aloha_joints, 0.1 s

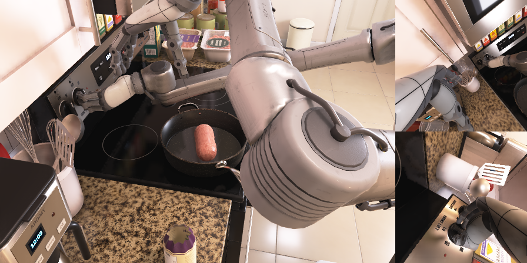R joints 64 21 -54 37 -31 4 9, 976 -92 199, 96 -17 -20, 17 98 -3, 25, tips 15 29 134, 24 72 135, 6 69 135, -11 70 131. L joints 94 55 -59 107 74 -94 71, 675 126 447, 0 0 -100, -100 0 0, 104, tips 9 10 133, 25 -112 135, 7 -113 135, -11 -113 131. Torso joints 831. Camera 467 681 756, 17 -76 -62, -98 -21 0
[1.647, 0.955, -1.022, 1.876, 1.284, -1.637, 1.240, 1.00, 0.009, 0.010, 0.133, 0.025, -0.112, 0.135, 0.007, -0.113, 0.135, -0.011, -0.113, 0.131, 1.120, 0.360, -0.936, 0.638, -0.539, 0.062, 0.163, 0.24, 0.015, 0.029, 0.134, 0.024, 0.072, 0.135, 0.006, 0.069, 0.135, -0.011, 0.070, 0.131, 0.831]

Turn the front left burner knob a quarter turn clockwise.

[1.647, 0.955, -1.022, 1.876, 1.284, -1.637, 1.240, 1.00, 0.009, 0.010, 0.133, 0.025, -0.112, 0.135, 0.007, -0.113, 0.135, -0.011, -0.113, 0.131, 1.119, 0.361, -0.937, 0.641, -0.540, 0.058, 0.164, 0.18, 0.016, 0.032, 0.134, 0.025, 0.068, 0.135, 0.006, 0.064, 0.135, -0.011, 0.065, 0.131, 0.831]
